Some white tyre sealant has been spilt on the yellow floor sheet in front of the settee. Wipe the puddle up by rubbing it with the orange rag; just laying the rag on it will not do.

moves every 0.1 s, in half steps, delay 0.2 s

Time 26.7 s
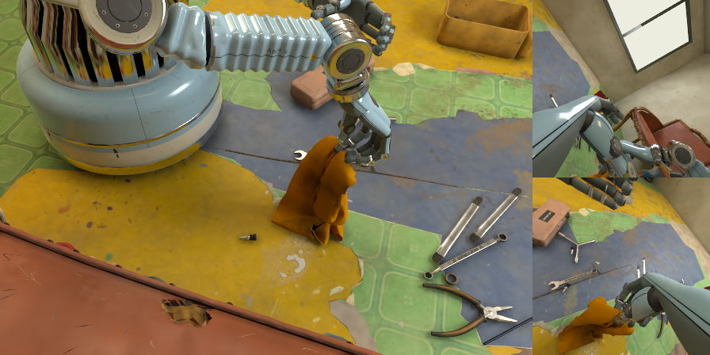C552 R539649388453587485583550525000t515585624i525596626m506597627r489592622l472595607e461568366 L543615436458483411410496544108t516477626i525345627m507345627r489344622l472344603e493575535

hold
hold
hold
hold
hold
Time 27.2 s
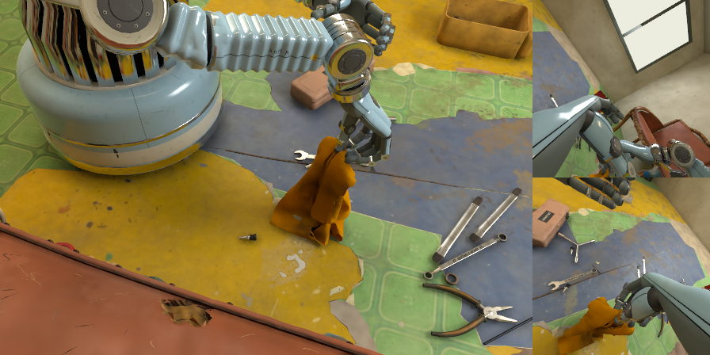C552 R540649387452587486583550525000t515585624i525596626m506597627r489592622l472595607e461568366 L543614436458483411410496544108t516477626i525345627m507345627r489344622l472344603e493575535

hold
hold
hold
hold
hold
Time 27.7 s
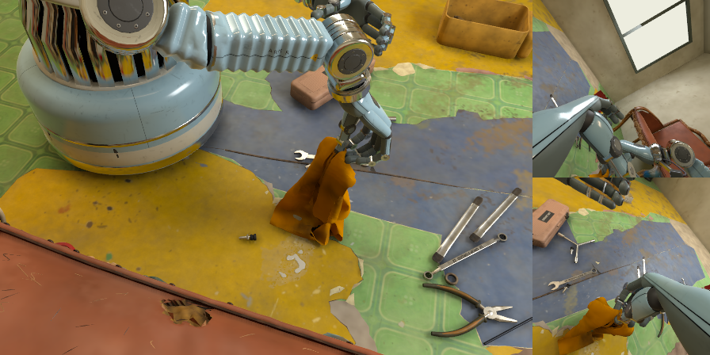C552 R540649387452587486583550525000t515585624i525596626m506597627r489592622l472595607e461568366 L543614436458483411410496544108t516477626i525345627m507345627r489344622l472344603e493575535

hold
hold
hold
hold
hold
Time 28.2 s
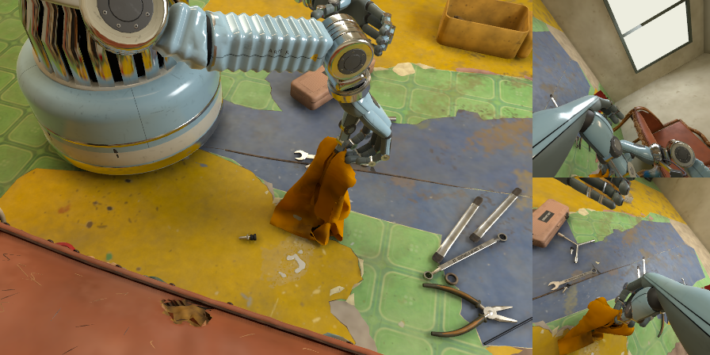C552 R540649387452587486583550525000t515585624i525596626m506597627r489592622l472595607e461568366 L543614436458483411410496544108t516477626i525345627m507345627r489344622l472344603e493575535

hold
hold
hold
hold
hold
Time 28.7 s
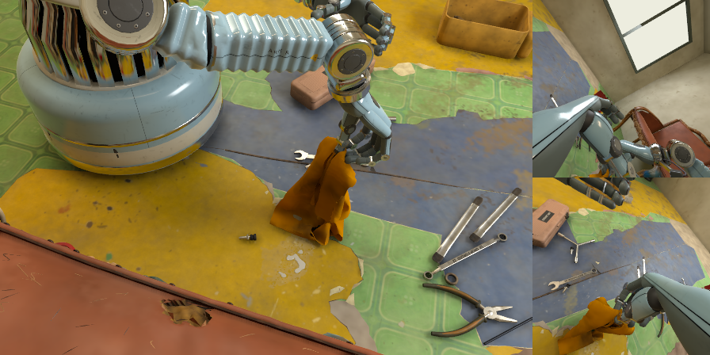C552 R540649387452587486583550525000t515585624i525596626m506597627r489592622l472595607e461568366 L543614436458483411410496544108t516477626i525345627m507345627r489344622l472344603e493575535

hold
hold
hold
hold
hold
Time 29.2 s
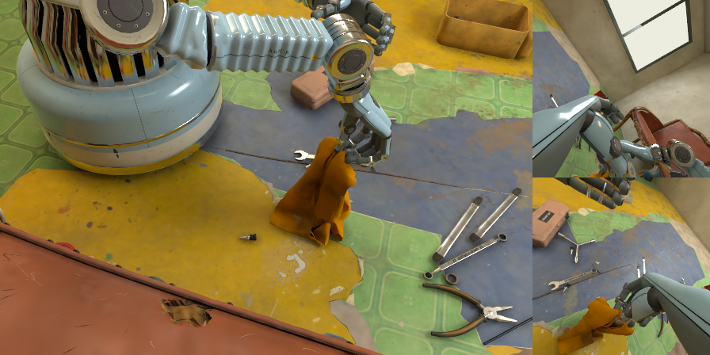C552 R540649387452587486583550525000t515585624i525596626m506597627r489592622l472595607e461568366 L543614436458483411410496544108t516477626i525345627m507345627r489344622l472344603e493575535

hold
hold
hold
hold
hold
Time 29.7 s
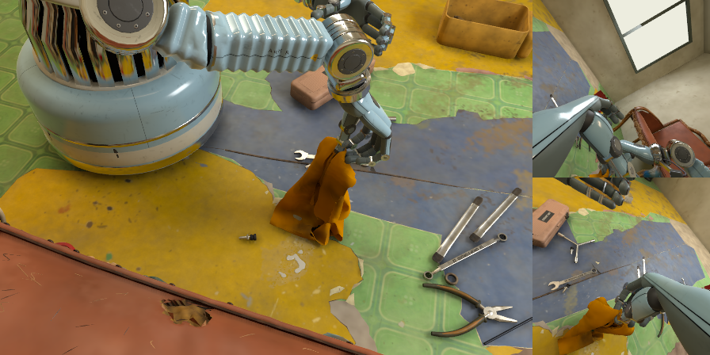C552 R540649387452587486583550525000t515585624i525596626m506597627r489592622l472595607e461568366 L543614436458483411410496544108t516477626i525345627m507345627r489344622l472344603e493575535

hold
hold
hold
hold
hold
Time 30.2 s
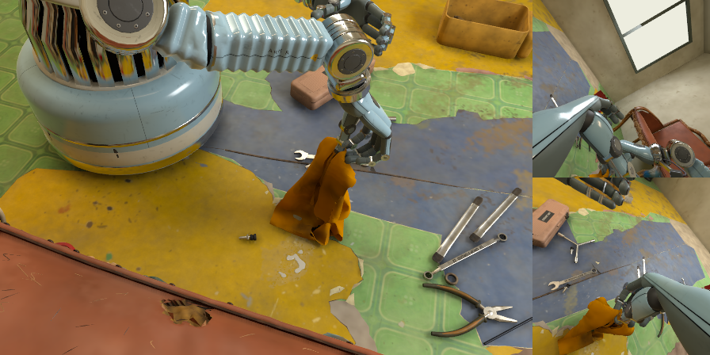C552 R540649387452587486583550525000t515585624i525596626m506597627r489592622l472595607e461568366 L543614436458483411410496544108t516477626i525345627m507345627r489344622l472344603e493575535

hold
R492530498493496495500
R484566496488490491500
R475598494481486488500
R472616491477484484500
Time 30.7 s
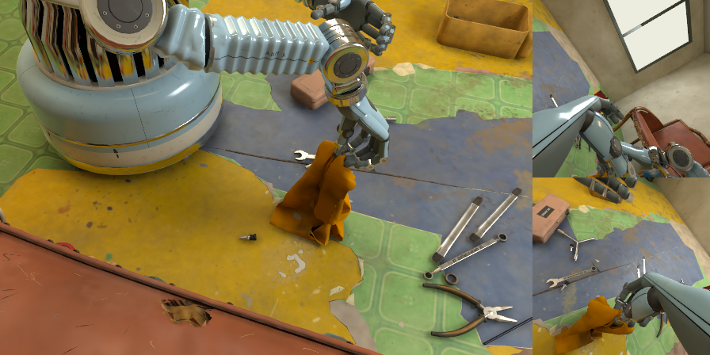C552 R538656387455587480584549525000t515585624i525596626m506597627r489592622l472595607e460570368 L543615436458483411410496544108t516477626i525345627m507345627r489344622l472344603e493575535

R469626483476482482500
R468620477478482483500
R475592477483486487500
R482564478488492491500
R485552479491494492500
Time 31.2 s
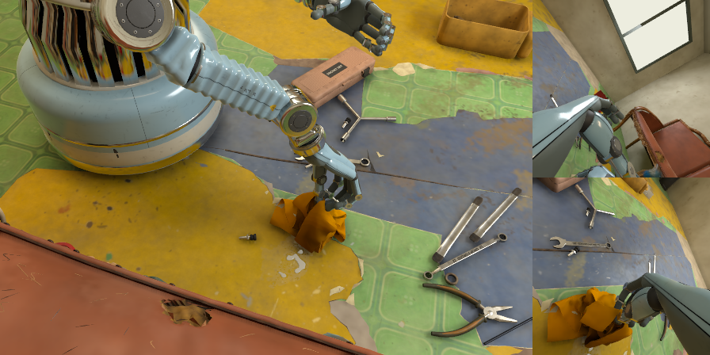C552 R532684381470586459586543529000t515585624i525596626m506597627r489592622l472595607e460576379 L543614436458483411410496544108t516477626i525345627m507345627r489344622l472344603e493575535

R485550479492494493500
R477540465493502495500
R459522434496518498500
R442508409500530500500
R441498398500536500500
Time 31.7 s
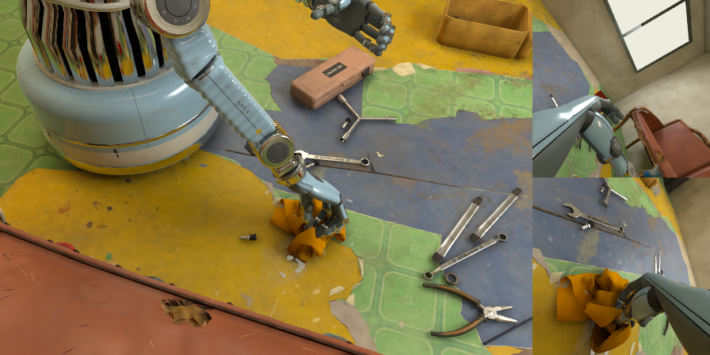C552 R525697370475585453589540524000t515585624i525596626m506597627r489592622l472595607e469578390 L543615436458483411410496544108t516477626i525345627m507345627r489344622l472344603e493575535

R446494399497536499500
R455488399496532498500
R475478410495524496500
R513470430494512494500
R545468462493500495500
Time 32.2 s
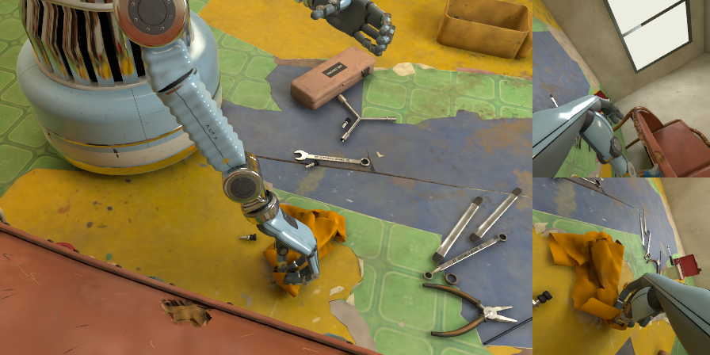C552 R513695346464585461592538498000t515585624i525596626m506597627r489592622l472595607e465577384 L543615436457483411410496544108t516477626i525345627m507345627r489344622l472344603e493575535

R569472504493486495500
R572484548496476498500
R564500586500470500500
R547514609501468502500
R535520621502466503500
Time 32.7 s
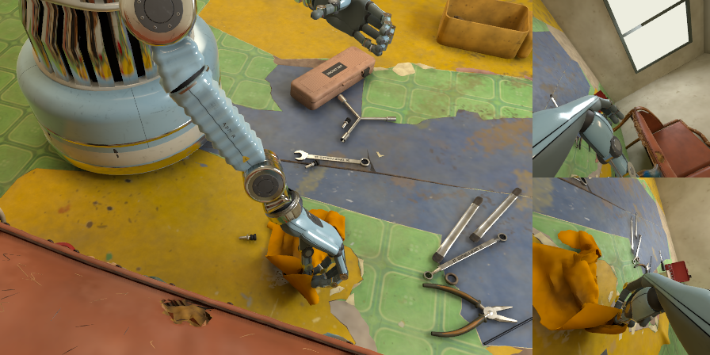C552 R528690349472584454593535508000t515585624i525596626m506597627r489592622l472595607e469575383 L543614436458483411410496544108t516477626i525345627m507345627r489344622l472344603e493575535

R516520607503472505500
R496518572505484504500
R470516520505500504500
R454512460502518503500
R446504418501528502500
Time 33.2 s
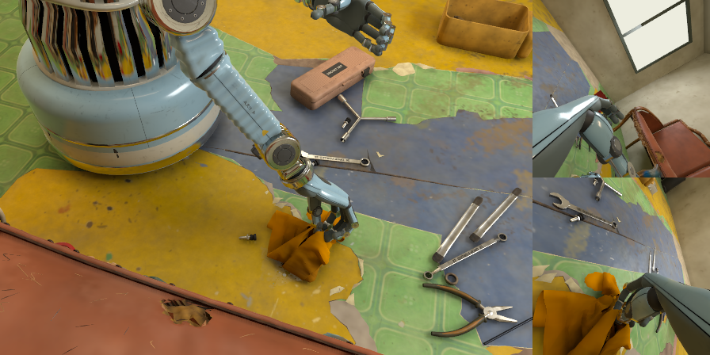C552 R532695371479584451589538527000t515585624i525596626m506597627r489592622l472595607e472577390 L543614436458483411410496544108t516477626i525345627m507345627r489344622l472344603e493575535

R443498406502532499500
R448492403499532498500
R456488405496530498500
R477480414495524496500
R510470434494512494500
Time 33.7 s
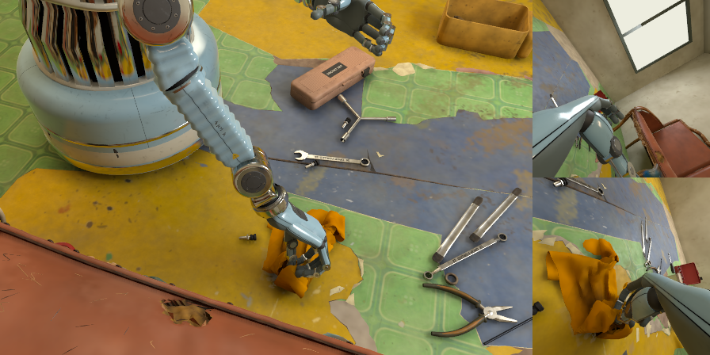C552 R516694347466585459593538500000t515585624i525596626m506597627r489592622l472595607e465577383 L543614436457483411410496544108t516477626i525345627m507345627r489344622l472344603e493575535

R529470458494502494500
R520484479
hold
hold
hold
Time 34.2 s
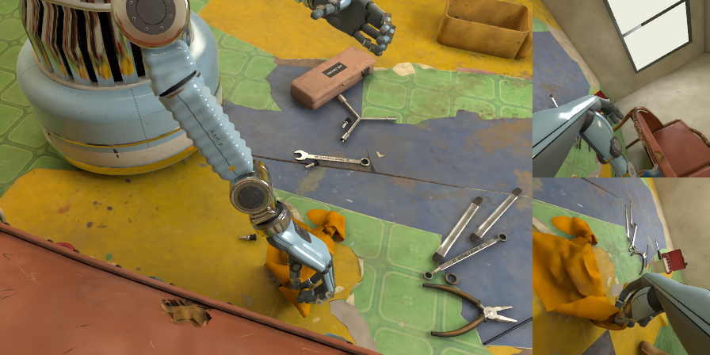C552 R519689336466585458594534494000t515585624i525596626m506597627r489592622l472595607e466575379 L543614436458483411410496544108t516477626i525345627m507345627r489344622l472344603e493575535

hold
hold
R532492519497492499500
R563486540496482498500
R566494570499474498500
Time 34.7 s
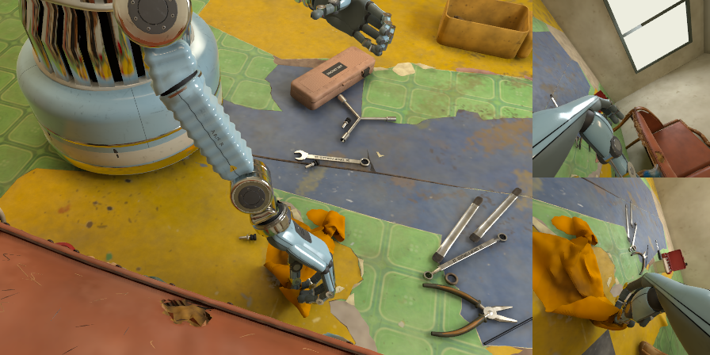C552 R520689337467584458594534495000t515585624i525596626m506597627r489592622l472595607e467575379 L543614436458483411410496544108t516477626i525345627m507345627r489344622l472344603e493575535

R551508595501470502500
R538518612502470503500
R523522614505470504500
R483534602505476509500
R446542578507488512500
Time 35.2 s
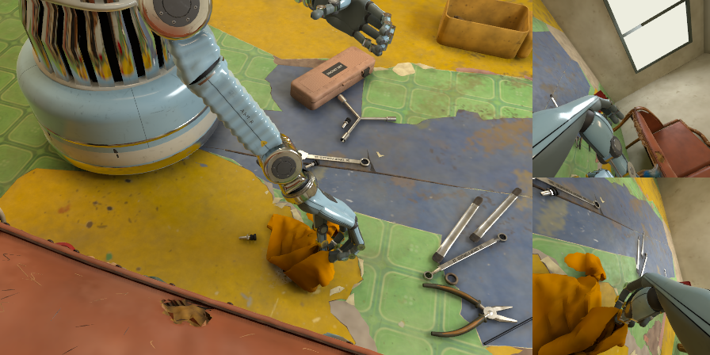C552 R535691363479584451591536522000t515585624i525596626m506597627r489592622l472595607e473576388 L543615436458483411410496544108t516477626i525345627m507345627r489344622l472344603e493575535

R430534511506508510500
R435514440505526504500
R436502406503534501500
R442496400499536498500
R450490402496534498500
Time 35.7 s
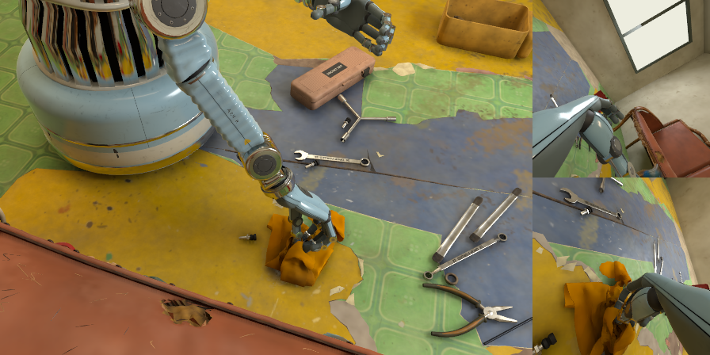C552 R518698361469585457590540514000t515585624i525596626m506597627r489592622l472595607e467578388 L543614436457483411410496544108t516477626i525345627m507345627r489344622l472344603e493575535

R465484407496528498500
R499472422494516494500
R539464447493504492500
R566468487492490493500
R582476526493480495500
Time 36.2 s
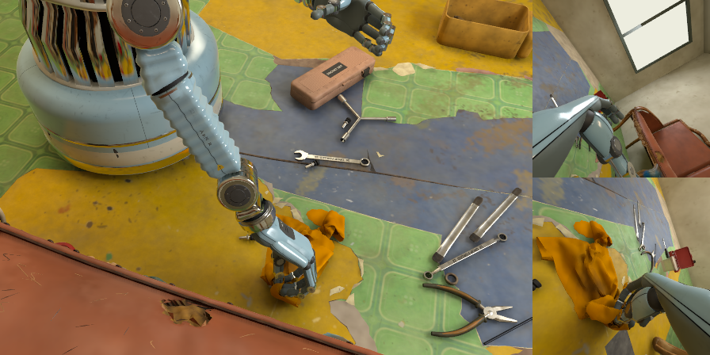C552 R514692340464585461593536494000t515585624i525596626m506597627r489592622l472595607e464576380 L543614436457483411410496544108t516477626i525345627m507345627r489344622l472344603e493575535

R573492569497472499500
R555506598501470502500
R538518612502468503500
R528516611505470504500
R522492585511486507500
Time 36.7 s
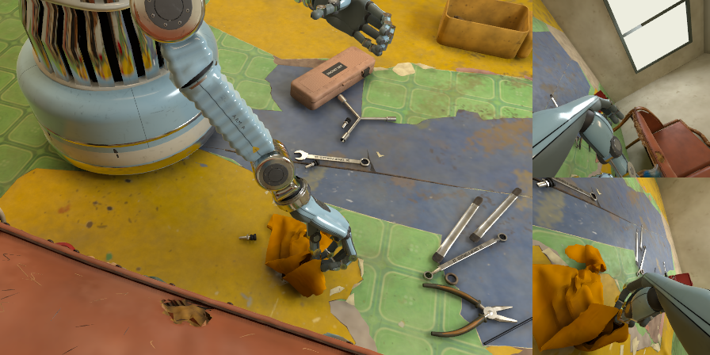C552 R531691355475584452593535514000t515585624i525596626m506597627r489592622l472595607e470576384 L543615436458483411410496544108t516477626i525345627m507345627r489344622l472344603e493575535

R518466559518502511500
R511454547520508514500
R512444544521510516500
R515416542523512516500
R515390542526512517500e482468434
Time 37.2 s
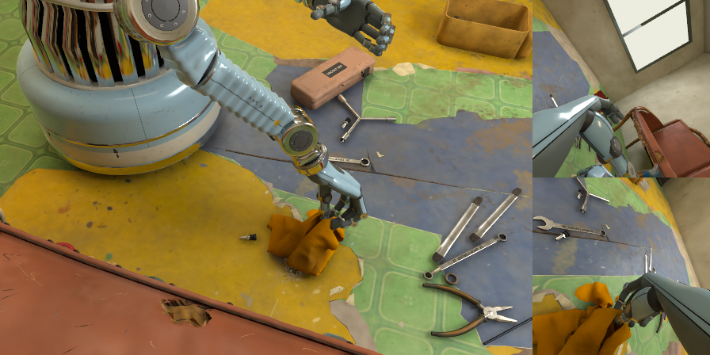C552 R536683376468587463588542524000t515585624i525596626m506597627r489592622l472595607e466575379 L543615436457483411410496544108t516477626i525345627m507345627r489344622l472344603e493575535

R514376536523510516500
R512380528520510514500
R509398520516508512500
R505422513512506509500
R503458505
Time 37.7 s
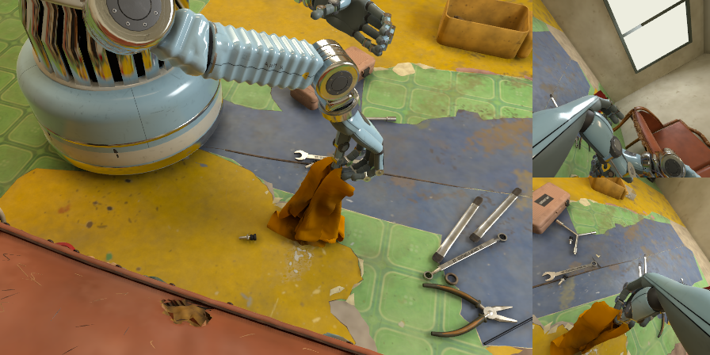C552 R539654387455587483584549525000t515585624i525596626m506597627r489592622l472595607e462567365 L543614436458483411410496544108t516477626i525345627m507345627r489344622l472344603e493575535

hold
hold
hold
hold
hold
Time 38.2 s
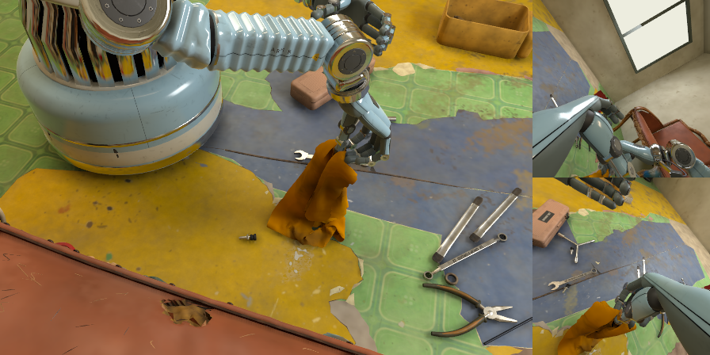C552 R539649387452587486583550525000t515585624i525596626m506597627r489592622l472595607e463566363 L543614436458483411410496544108t516477626i525345627m507345627r489344622l472344603e493575535

hold
hold
hold
hold
hold
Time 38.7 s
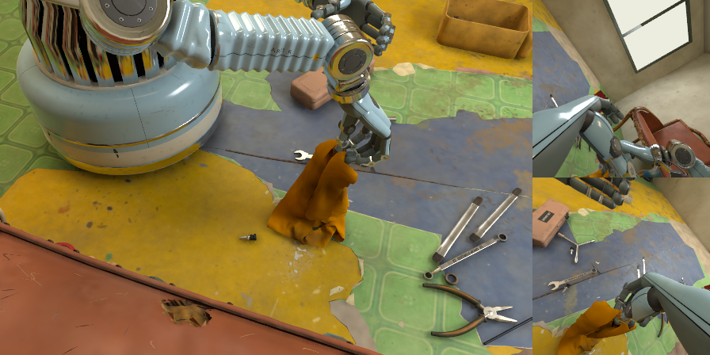C552 R539649387452587486583550525000t515585624i525596626m506597627r489592622l472595607e463566363 L543614436458483411410496544108t516477626i525345627m507345627r489344622l472344603e493575535

hold
hold
hold
hold
hold
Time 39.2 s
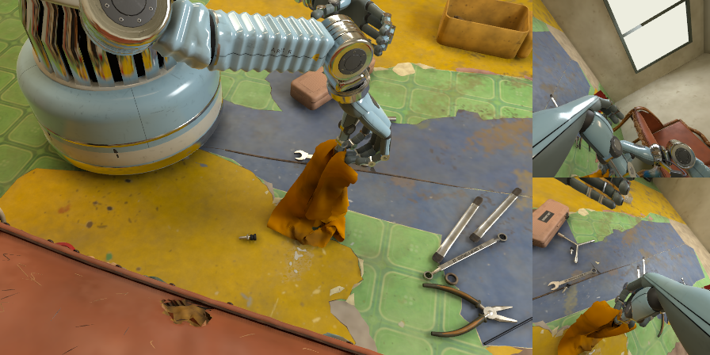C552 R539649387452587486583550525000t515585624i525596626m506597627r489592622l472595607e463566363 L543614436458483411410496544108t516477626i525345627m507345627r489344622l472344603e493575535

hold
hold
hold
hold
hold
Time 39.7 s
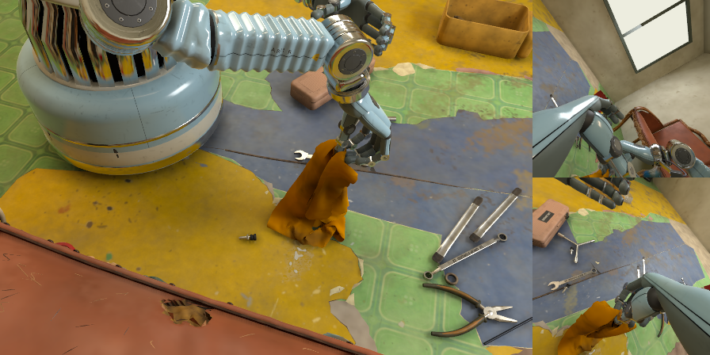C552 R539649387452587486583550525000t515585624i525596626m506597627r489592622l472595607e463566363 L543614436458483411410496544108t516477626i525345627m507345627r489344622l472344603e493575535

hold
hold
R511466503497498499500
R524432505495494496500
R540402505491492492500
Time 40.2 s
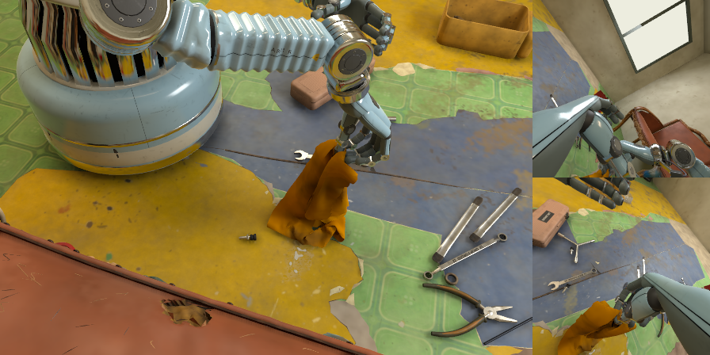C552 R539648387452587486583550525000t515585624i525596626m506597627r489592622l472595607e463566363 L543615436458483411410496544108t516477626i525345627m507345627r489344622l472344603e493575535

R552394507489490490500
R576414507486486487500
R590460508482482485500
R578532503482482485500
R551592500485486486500
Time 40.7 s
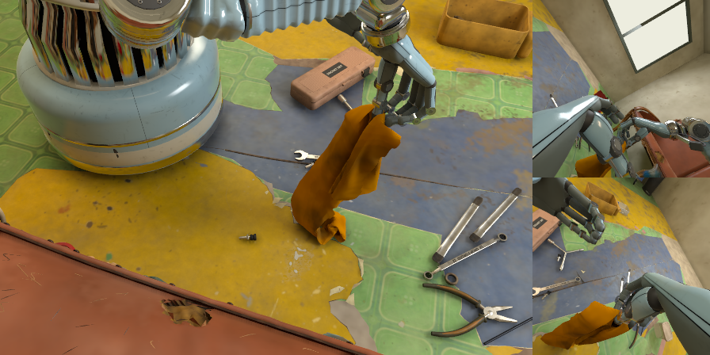C552 R558625389465589470585544529000t515585624i525596626m506597627r489592622l472595607e474560361 L543614436458483411410496544108t516477626i525345627m507345627r489344622l472344603e493575535

R520626498486488487500
R497632495487488486500
R476632491488488488500
R458630487491490489500
R444626484492492491500
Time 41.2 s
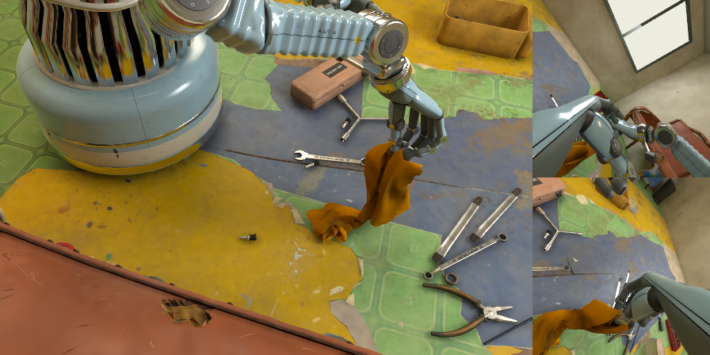C552 R564652387477587456586539533000t515585624i525596626m506597627r489592622l472595607e478566372 L543614436458483411410496544108t516477626i525345627m507345627r489344622l472344603e493575535

R433620481492492491500
R427610478492492491500
R419600476494494494500
R402582460498506501500
R386566439502522508500
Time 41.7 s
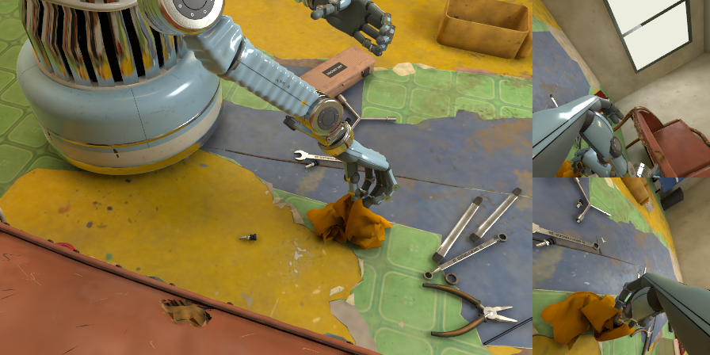C552 R547686381488585448586535537000t515585624i525596626m506597627r489592622l472595607e475575388 L543614436457483411410496544108t516477626i525345627m507345627r489344622l472344603e493575535

R384548424503534510500
R394532421503536510500
R400522415504538507500
R406514411502540503500
R417506414499538503500
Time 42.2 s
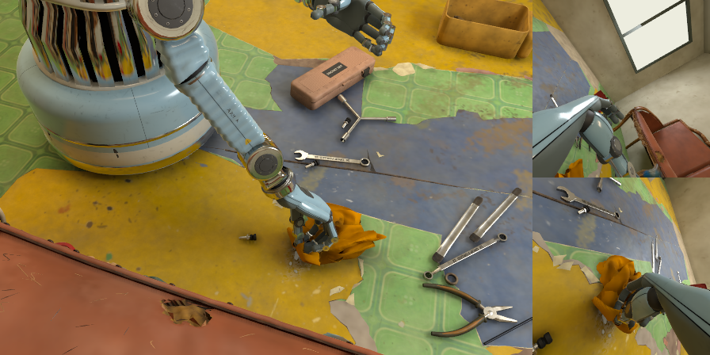C552 R517698361468585458591540513000t515585624i525596626m506597627r489592622l472595607e466578387 L543614436458483411410496544108t516477626i525345627m507345627r489344622l472344603e493575535

R441496423498532501500
R496482442495514496500
R554468466493496492500
R598464505492478493500
R615468546493468495500
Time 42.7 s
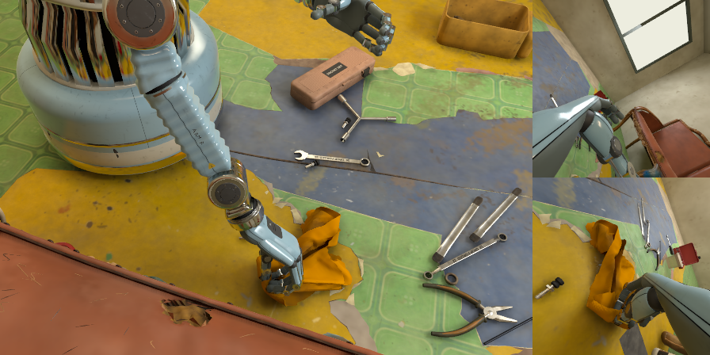C552 R508697345461585464592539494000t515585624i525596626m506597627r489592622l472595607e462577383 L543614436457483411410496544108t516477626i525345627m507345627r489344622l472344603e493575535

R624468574494462494500
R624464583495462491500
R622462594495462491500
R615460602495464491500
R595466607498466492500
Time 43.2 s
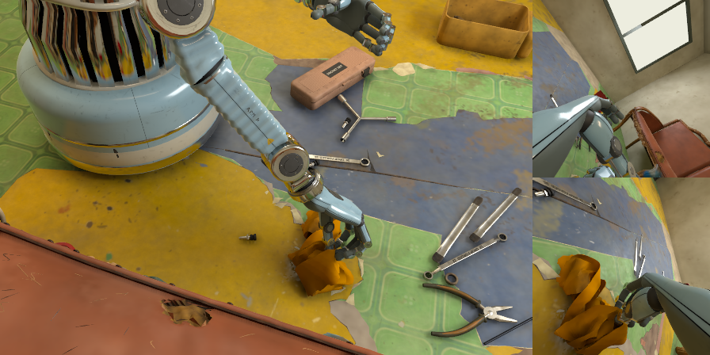C552 R540687359481584450592533520000t515585624i525596626m506597627r489592622l472595607e472575385 L543614436458483411410496544108t516477626i525345627m507345627r489344622l472344603e493575535

R569478610499468494500
R523500586500478500500
R477522553503488505500
R434542506505502509500
R408550466504516511500
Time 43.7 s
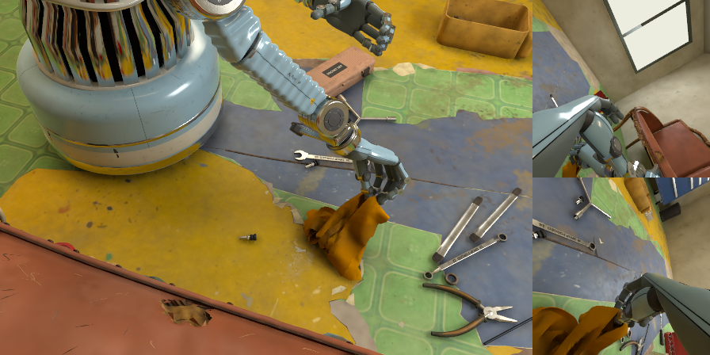C552 R558683385498584445584531544000t515585624i525596626m506597627r489592622l472595607e482573393 L543614436458483411410496544108t516477626i525345627m507345627r489344622l472344603e493575535

R391550441505524513500
R388546431505528513500
R389538425504534511500
R394530421502536508500
R399522413503540505500
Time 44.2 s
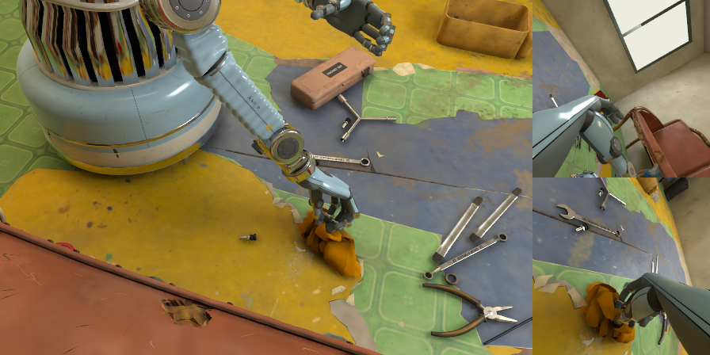C552 R528696372476585452588539526000t515585624i525596626m506597627r489592622l472595607e470578390 L543614436457483411410496544108t516477626i525345627m507345627r489344622l472344603e493575535

R405514409502542503500
R423504411501538502500
R442496420500532500500
R469494446497520499500
R488496479
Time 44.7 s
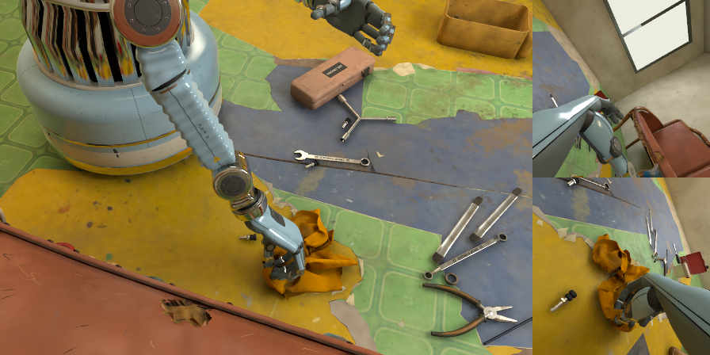C552 R505699351461585465591541498000t515585624i525596626m506597627r489592622l472595607e463578386 L543614436458483411410496544108t516477626i525345627m507345627r489344622l472344603e493575535

hold
hold
hold
hold
hold
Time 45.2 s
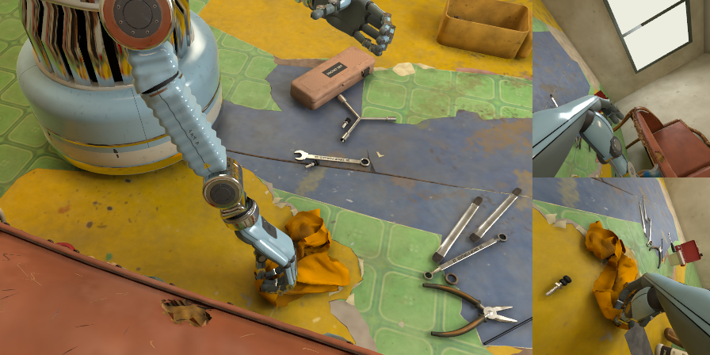C552 R503699346459585466591541492000t515585624i525596626m506597627r489592622l472595607e461578384 L543615436458483411410496544108t516477626i525345627m507345627r489344622l472344603e493575535

hold
hold
R527500526500488500500
R554500557500476500500
R569496575500468500500
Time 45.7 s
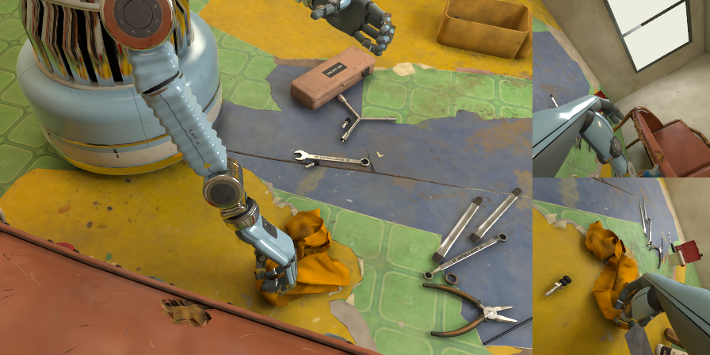C552 R505699348460584465591541495000t515585624i525596626m506597627r489592622l472595607e462578384 L543614436458483411410496544108t516477626i525345627m507345627r489344622l472344603e493575535

R571494582499464498500
R579490584498464497500
R582482582498468497500
R589460569501480497500
R592440558504494500500
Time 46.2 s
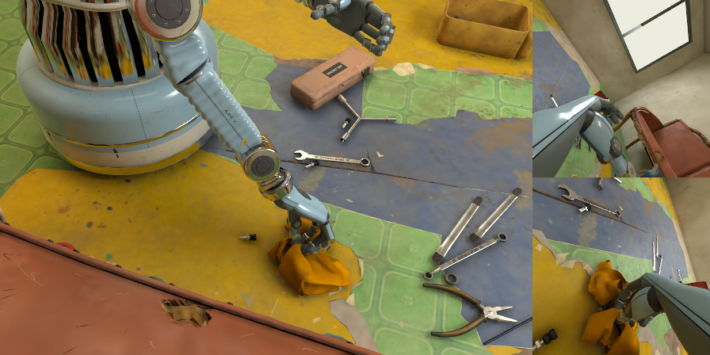C552 R524697367473584454589540521000t515585624i525596626m506597627r489592622l472595607e468578389 L543614436458483411410496544108t516477626i525345627m507345627r489344622l472344603e493575535

R588418544505502501500e499486459
R582402533508506502500e503480450
R569388520513506502500e503474445
R561378509515506503500e504470442
R547372501516508504500
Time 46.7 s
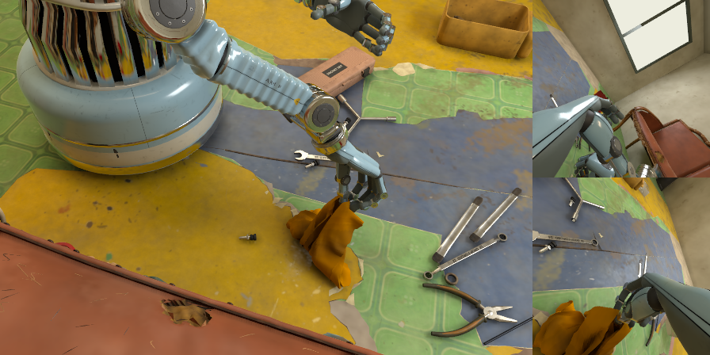C552 R548674381473587458588539525000t515585624i525596626m506597627r489592622l472595607e469574380 L543615436458483411410496544108t516477626i525345627m507345627r489344622l472344603e493575535

R535368496516508507500
R523364491515508505500
R514362492516508504500
R508362491516510504500
R505362493515510505500
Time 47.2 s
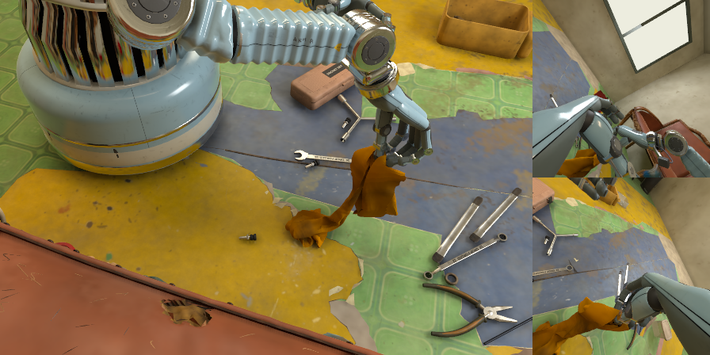C552 R556642382468590471588540525000t515585624i525596626m506597627r489592622l472595607e469567367 L543615436458483411410496544108t516477626i525345627m507345627r489344622l472344603e493575535

R500362493515508505500
R497366490515508505500
R497384490513506506500
R498408492510506506500
R499446494
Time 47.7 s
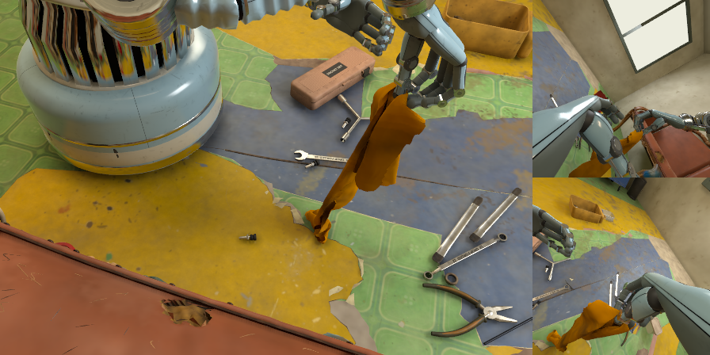C552 R556606381463592485588540524000t515585624i525596626m506597627r489592622l472595607e469556355 L543614436458483411410496544108t516477626i525345627m507345627r489344622l472344603e493575535

R501480497503502501500
hold
hold
hold
hold
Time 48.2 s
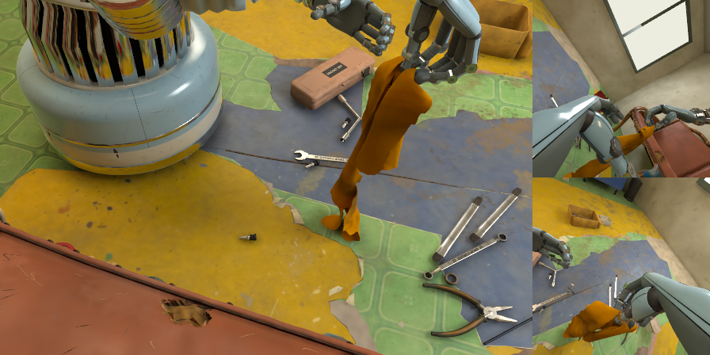C552 R555596380461591489588541524000t515585624i525596626m506597627r489592622l472595607e471551352 L543614436458483411410496544108t516477626i525345627m507345627r489344622l472344603e493575535

hold
hold
hold
hold
hold
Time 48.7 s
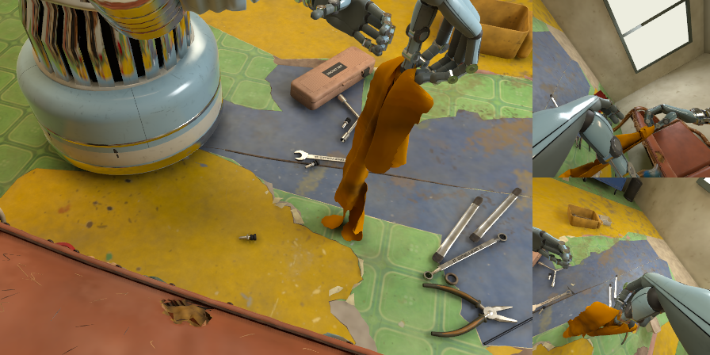C552 R555596380461591489588541524000t515585624i525596626m506597627r489592622l472595607e471551352 L543614436458483411410496544108t516477626i525345627m507345627r489344622l472344603e493575535

hold
hold
hold
hold
hold
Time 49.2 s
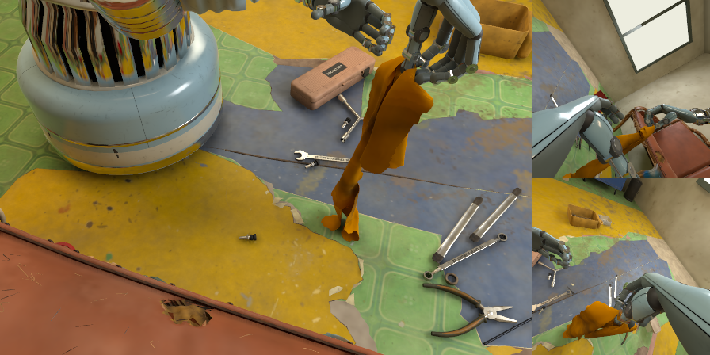C552 R555596380461591489588541524000t515585624i525596626m506597627r489592622l472595607e471551352 L543614436458483411410496544108t516477626i525345627m507345627r489344622l472344603e493575535

hold
hold
hold
hold
hold
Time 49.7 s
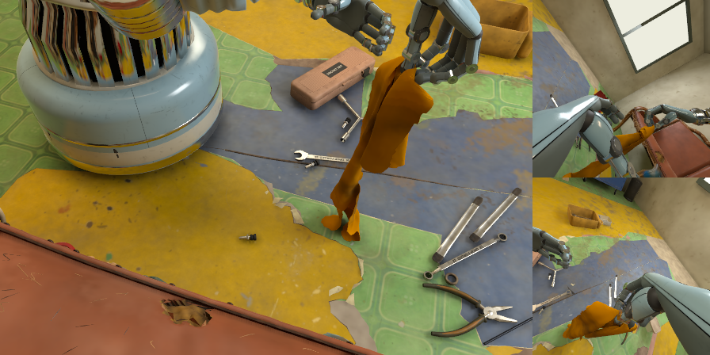C552 R555596380461591489588541524000t515585624i525596626m506597627r489592622l472595607e471551352 L543614436458483411410496544108t516477626i525345627m507345627r489344622l472344603e493575535

hold
hold
hold
hold
hold
